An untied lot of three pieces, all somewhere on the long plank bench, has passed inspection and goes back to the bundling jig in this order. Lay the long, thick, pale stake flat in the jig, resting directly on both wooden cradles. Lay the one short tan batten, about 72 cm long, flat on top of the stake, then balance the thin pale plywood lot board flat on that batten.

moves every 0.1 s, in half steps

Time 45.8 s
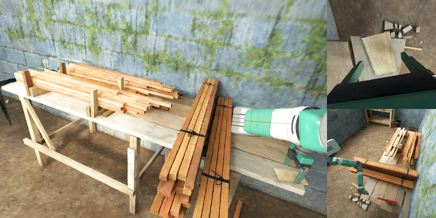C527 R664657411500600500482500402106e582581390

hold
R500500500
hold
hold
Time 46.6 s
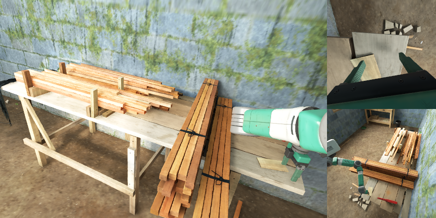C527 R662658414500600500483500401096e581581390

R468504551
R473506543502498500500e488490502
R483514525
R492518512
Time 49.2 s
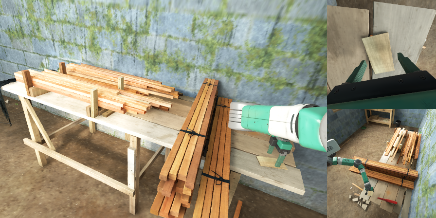C527 R653656432500600500487500401098e578577392

hold
hold
hold
R500510500
R500520502
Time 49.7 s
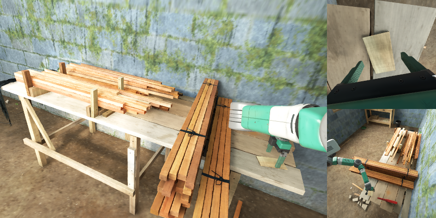C527 R653656432500600500487500401106e579577392

R500528500
R500526500
R502522500
R502514502
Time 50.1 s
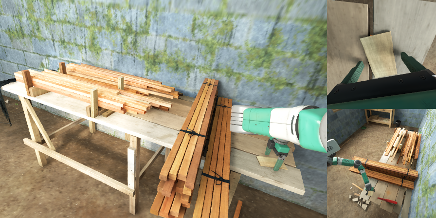C527 R653661432500600500487500401106e580580391

R500508500
hold
hold
hold
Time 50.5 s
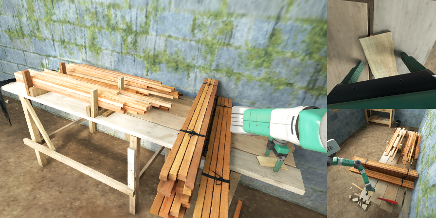C527 R653662432500600500487500401106e581580391

R500500500500500500460
R500500500500500500460
R500500500500500500460
R500500500500500500460
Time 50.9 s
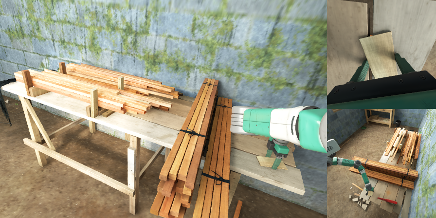C527 R653662432500600500487500401074e581580391

R500500500500500500490
R500500500500500500490
R500500500500500500490
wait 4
R500490502
R500474502
R500448502e488472512
R498426504e482462517
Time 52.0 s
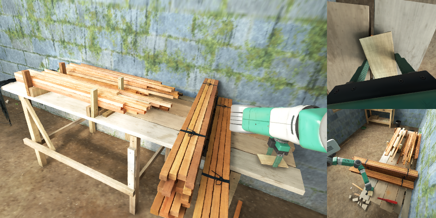C527 R653657432500600500487500401074e579578392

R492404508500502502500e478454517
R486392512e476450517
R482386517500504500500e476444517
R477386525498506500500e474444513
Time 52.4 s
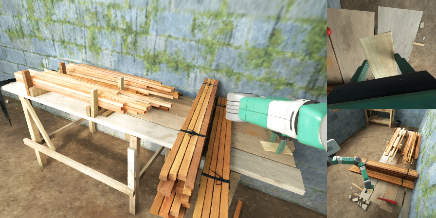C527 R651637435500600501485501401074e574568395

R465392533498508500500e474442511
R457398539498508500500e474444509
R447408550500510500500e472448505
R440418558500514500500e474452503
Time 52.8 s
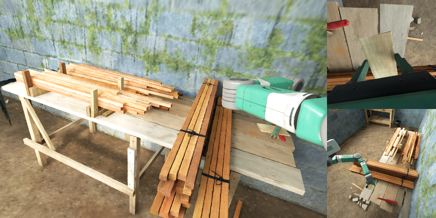C527 R642616442500600500479500402074e569557397

R430432566500516502500e478458501
R424446572500516502500e484464500
R420460574500518500500e486468500
R418474575500518500500e490472500
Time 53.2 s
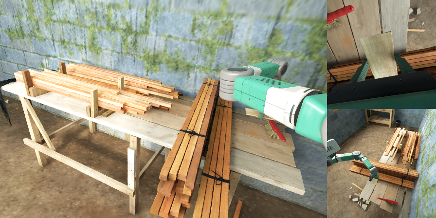C527 R628604456500600500468500405074e565549397

R426486568500516500500
R440492558502512502500
R459498539502510502500
R473500525
